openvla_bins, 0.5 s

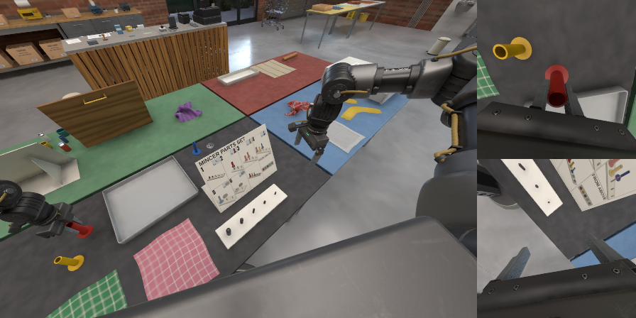R 269 -27 651, 0 64 77, -24 -75 62, 110. L -671 283 657, -1 64 77, -25 -75 62, 27. Base. Head -14 50. Camera 796, 0 -64 -77

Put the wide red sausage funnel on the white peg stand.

128 128 128 128 128 128 255 223 122 122 129 119 116 51 128 128 128 128 128
